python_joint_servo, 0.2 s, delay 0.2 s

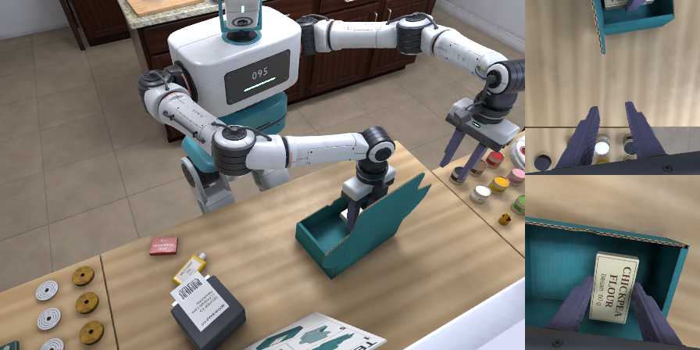R joints 95 -2 -97 64 -87 83 -113, 527 56 52, 10 0 -99, 2 100 0, 57. L joints 107 28 -96 51 -79 101 -67, 599 267 186, 0 0 -100, -100 2 0, 40. Torso joints 340. Base. Camera 802 -448 826, -54 37 -75, 58 82 -1
right.servo_j([1.661, -0.042, -1.701, 1.111, -1.524, 1.449, -1.970])
right.gripper.move(0.057)
left.servo_j([1.867, 0.482, -1.681, 0.894, -1.384, 1.759, -1.176])
left.gripper.move(0.040)
torso.move(0.340)
base.move(0.000, 0.000, 0.000)

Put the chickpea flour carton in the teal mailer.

right.servo_j([1.609, -0.046, -1.734, 1.110, -1.561, 1.398, -1.961])
right.gripper.move(0.054)
